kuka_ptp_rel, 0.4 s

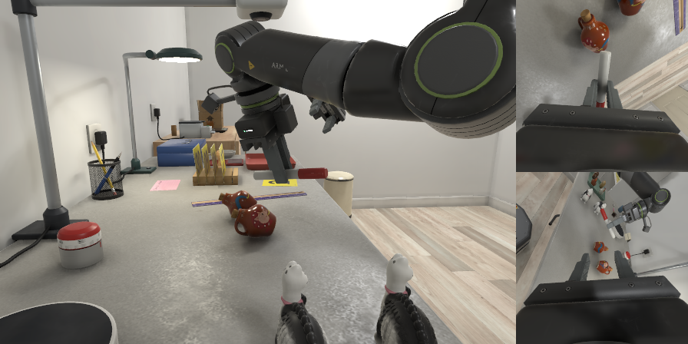R joints 41 5 42 73 -102 -162, 546 -35 208, -35 86 -36, 39 48 78, 45. L joints 12 15 93 39 -106 23, 452 232 136, -7 -37 -92, 23 -91 35, 16. Torso joints 841. Camera 115 663 259, 66 -72 -22, -74 -67 -1

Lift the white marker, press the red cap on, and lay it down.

R: PTP_REL {A1 0.11, A2 0.01, A3 -0.24, A4 0.00, A5 0.03, A6 -0.11}
L: PTP_REL {A1 -6.02, A2 0.45, A3 7.23, A4 -14.81, A5 0.28, A6 -6.89}
L: GRIP(0.1)
